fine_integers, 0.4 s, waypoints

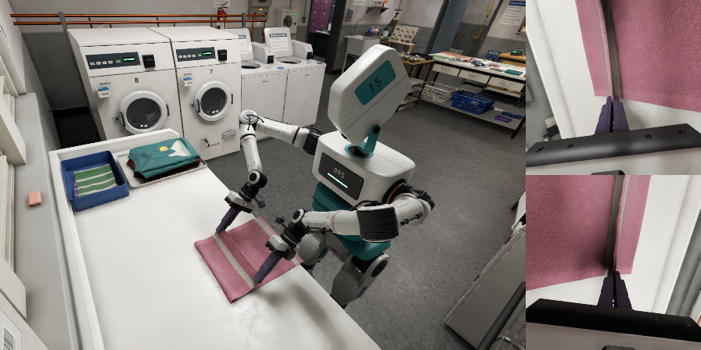R 524 -214 895, 67 2 -75, 74 3 67, 3. L 509 58 896, 67 2 -75, -75 -3 -67, 3. Base. Camera 848 526 1731, -47 -67 -57, -84 54 6
52417,-21385,89501,17636,18358,6982,296,50946,5842,89603,-18255,17612,-6761,297,0,0,0

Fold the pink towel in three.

51000,-21438,88657,17336,18035,7350,7,49451,5737,88691,-17979,17246,-7000,2,-15,2,-5
